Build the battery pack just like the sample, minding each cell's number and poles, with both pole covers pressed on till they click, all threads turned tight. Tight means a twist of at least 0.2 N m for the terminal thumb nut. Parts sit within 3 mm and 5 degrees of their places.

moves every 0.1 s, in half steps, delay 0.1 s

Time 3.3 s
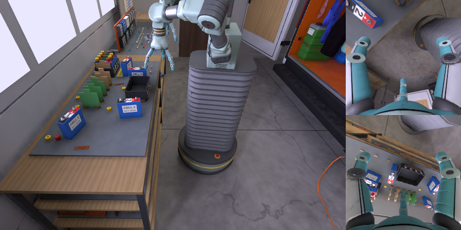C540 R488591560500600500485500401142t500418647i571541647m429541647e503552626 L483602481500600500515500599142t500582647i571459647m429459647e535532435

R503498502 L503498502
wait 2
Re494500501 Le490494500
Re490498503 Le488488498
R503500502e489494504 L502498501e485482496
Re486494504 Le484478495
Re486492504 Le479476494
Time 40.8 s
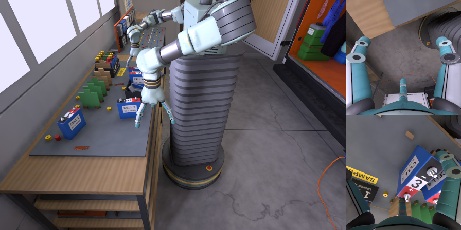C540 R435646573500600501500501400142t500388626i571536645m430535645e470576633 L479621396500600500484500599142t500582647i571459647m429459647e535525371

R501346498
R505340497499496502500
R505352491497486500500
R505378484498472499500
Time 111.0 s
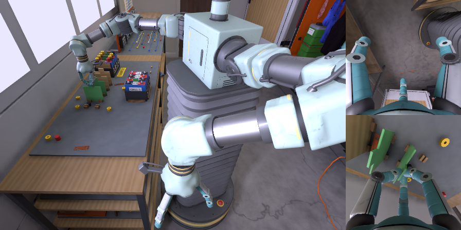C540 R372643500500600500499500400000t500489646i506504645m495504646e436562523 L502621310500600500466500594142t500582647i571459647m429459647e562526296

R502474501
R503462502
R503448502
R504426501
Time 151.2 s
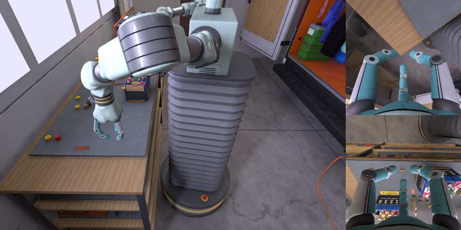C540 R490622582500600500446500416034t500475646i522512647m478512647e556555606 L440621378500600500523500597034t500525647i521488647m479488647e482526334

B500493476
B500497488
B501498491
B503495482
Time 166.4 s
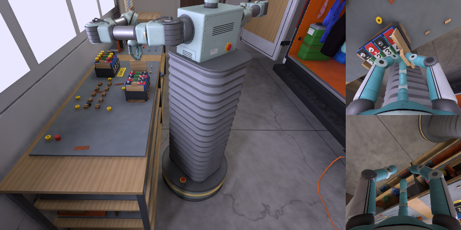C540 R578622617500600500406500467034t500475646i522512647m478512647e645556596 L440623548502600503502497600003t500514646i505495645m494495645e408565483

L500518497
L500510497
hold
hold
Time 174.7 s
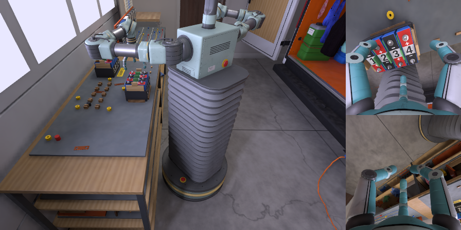C540 R578622617500600500406500467034t500475646i522512647m478512647e644574596 L435630533501600502470498595119t500567647i558466647m442466647e406580468

L443506343496402499500t500495500i491505500m509506500
L443504340496400499500t500494500i491505500m509505500
L443504340496400499500t500493500i491506500m510505500
L443504340496402499500t500492500i490506500m510505500
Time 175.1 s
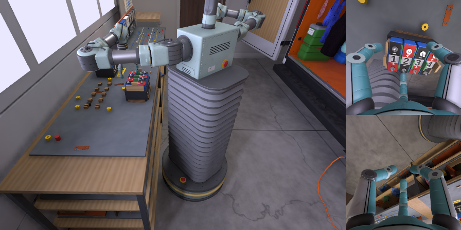C540 R578622617500600500406500467034t500475646i522512647m478512647e644574596 L424631506501600501421501561094t500559647i546474647m454473647e408582441

L443504343494402501500t500492500i490506499m510506499
L443504343494402501500t500492500i490506494m510506494
L444504341494400501500t500492500i489506490m510506490
L443504340496400502500t500492500i489506487m511507487
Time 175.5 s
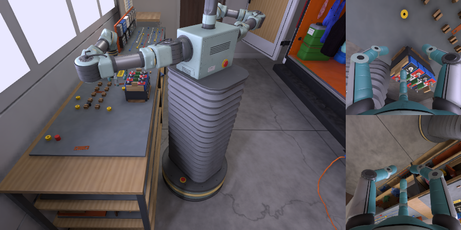C540 R578622617500600500406500467034t500475646i522512647m478512647e644573596 L416632484501600499402501519071t500551647i534480642m466480642e419579415

L443504340495400503500t500489494i496502494m504502494
L443504340495400503500t500488491i497502495m504502495e590480396
L444504341495400503500t500488489i498501498m502501498e588484411
L444504341496400505500t500489492i496502497m504502497e585492422
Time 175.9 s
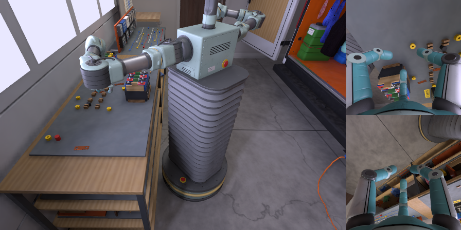C540 R578622617500600500406500467034t500475646i522512647m478512647e644574596 L407633459501600497407500464051t500537639i528484634m472484634e434575396

L444504341496402505500t500486497i486508492m514508492
L444504341496402505500t500501500i500500499m500500499
L444506341495402506500t500502498m497499501
L444510341495402506500t500504497i507496503
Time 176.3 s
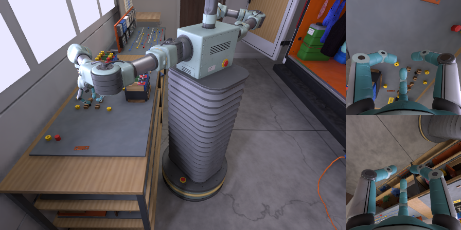C540 R578622617500600500406500467034t500475646i522512647m478512647e644573596 L398634434501600496439497421041t500531636i523486631m477486631e446574386

L445522344495402506500e537514476
L447540351495406506500
L455572370496418505500
L462600393496434505500
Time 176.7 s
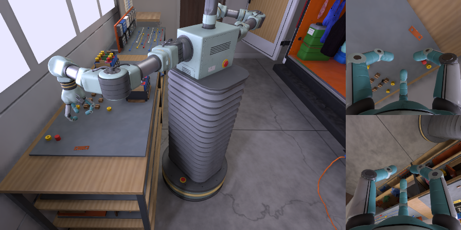C540 R578622617500600500406500467034t500475646i522512647m478512647e644573596 L389640411501600494486494401046t500531633i527485632m473485632e451577383

L476624425496454505500
L485632455498472503500e491554508
L495618478
L499592492
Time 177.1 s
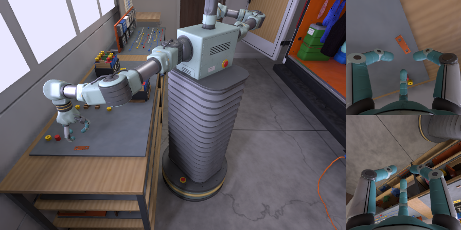C540 R577622617500600500406500467034t500475646i522512647m478512647e644573596 L385662401501600493507493400046t500531633i527485632m473485632e449584384

L501560498499498502500
L503534500
L503516500
L503506500
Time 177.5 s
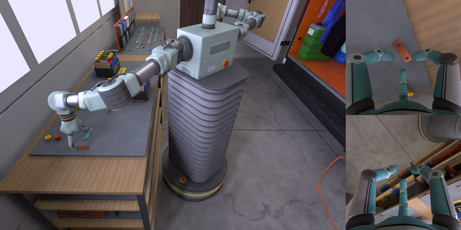C540 R577622617500600500406500467034t500475646i522512647m478512647e644573596 L385668401501600493508493401046t500531633i527485632m473485632e448587385

hold
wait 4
L504496501
hold
hold
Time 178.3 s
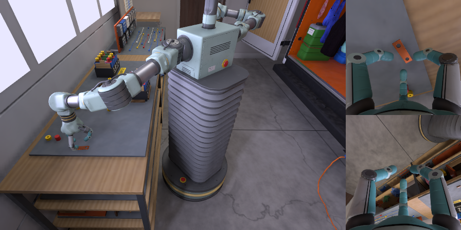C540 R577622617500600500406500467034t500475646i522512647m478512647e644573596 L385669401501600493508493401046t500531633i527485632m473485632e448587385

hold
hold
L503516500
L504534501
L504548501
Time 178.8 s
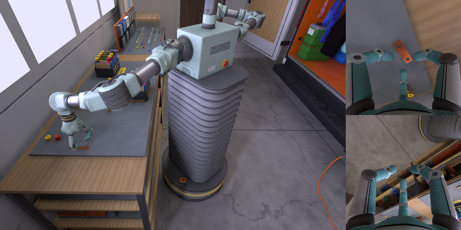C540 R578622617500600500406500467034t500475646i522512647m478512647e644573596 L386670401501600493508493401046t500531633i527485632m473485632e448588385

L503548500e491520508
L503534500e496518505
hold
hold
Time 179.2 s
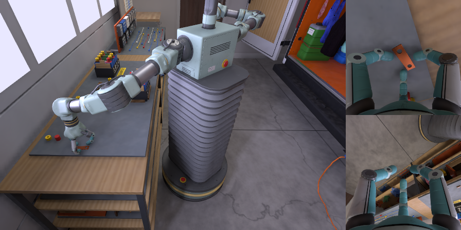C540 R577622617500600500406500467034t500475646i522512647m478512647e644574596 L386677401501600493508493401046t500531633i527485632m473485632e447591386

Lm500499501
Li500499501
Lm500498501
Lt500496500i497502501m504501501
hold
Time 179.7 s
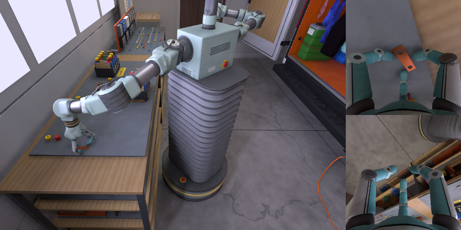C540 R578622617500600500406500467034t500475646i522512647m478512647e644574596 L386677401500600493508493401045t500531633i526485632m473485632e447591386

Lt500497500i496502501
Lt500495500i496502500m504502500
Li496502500m505502500
Lt500496500i496502500
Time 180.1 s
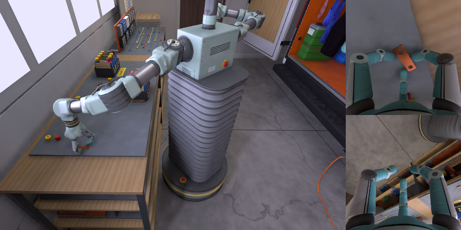C540 R578622617500600500406500467034t500475646i522512647m478512647e644574596 L386677401500600493508493401036t500525633i523487632m477487632e447591386

Lt500497500i496502501m504502501
Lt500497500i496502501m504502501
Lt500497500i496502501
Lt500502500i495502500m505502500
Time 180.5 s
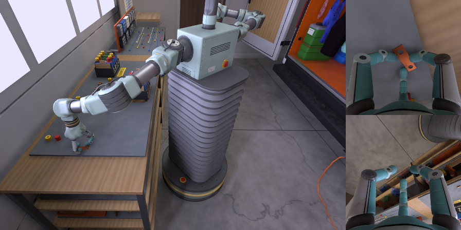C540 R578622617500600500406500467034t500475646i522512647m478512647e644574596 L386677401500600493508493401030t500522633i520489633m480489633e447591386

Lm505503500
Lt500500499i499501499m501501499
Lt500496498i497502498m502502498
Lt500494498i496502498m503502498
Li496503498
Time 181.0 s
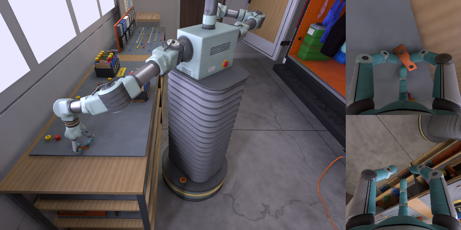C540 R578622617500600500406500467034t500475646i522512647m478512647e644574596 L386677401501600493508493401026t500523633i517489632m483490632e447591386

Lm503503498
hold
L501500498i499504499
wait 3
L501498498
L501494498
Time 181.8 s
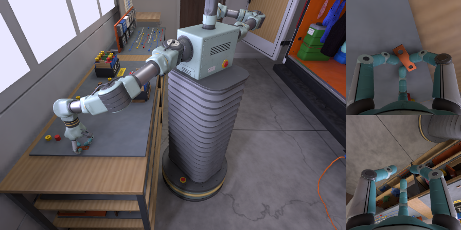C540 R578622617500600500406500467034t500475646i522512647m478512647e644574596 L386677401501600493508493401024t500523633i515489631m485489631e447591386

L501492498
L501484498
L504478501500502500500
L511474519500508500500
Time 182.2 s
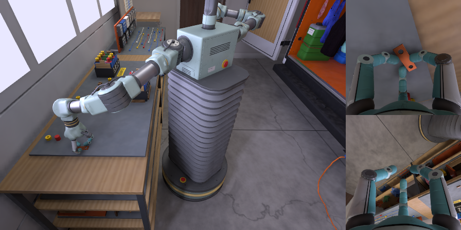C540 R577622617500600500406500467034t500475646i522512647m478512647e644574596 L386676401501600493508493401024t500523633i515490631m485489631e447590386

L519472541500518500500
L530468572501530498500
L541460599502542497500e502482497
L552452625502552497500e492482504
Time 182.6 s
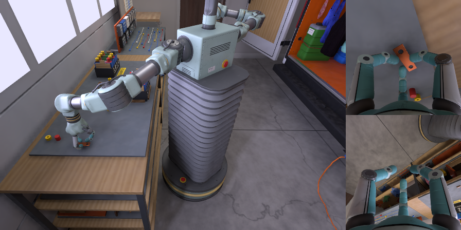C540 R577622617500600500406500467034t500475646i522512647m478512647e644574596 L389672408500600493498493400024t500523633i515490631m485489631e448588385

L558446640502560497500e481480511
L560444647502562497500e469482519
L562444651504564495500e458482528
L563442649504564495500e449484536
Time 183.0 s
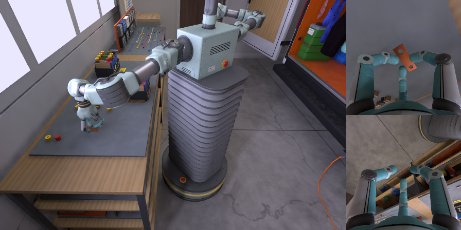C540 R578622617500600500406500467034t500475646i522512647m478512647e644573596 L397664430500600494467494406024t500523633i515490631m485489631e444585387

L563442649505564497500e441486545
L561442648505564497500e431488558
L561444648504564498500e422490573
L560444650502564497500
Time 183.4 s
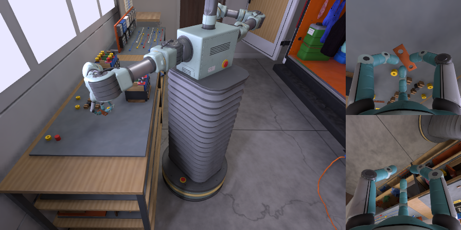C540 R578622617500600500406500467034t500475646i522512647m478512647e644574596 L406655454500600496436497423024t500523633i515490631m485489631e434583395

L563444649502562497500
L563442649502562497500
L563442649504564498500
L561444648504564498500e418474642
